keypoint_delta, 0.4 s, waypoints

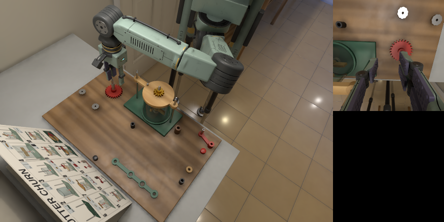R -122 655 564, 1 100 0, -81 1 59, 39. Base. Camera 807, 9 84 54, 99 -11 0

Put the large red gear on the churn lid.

R476548533498500501498499501
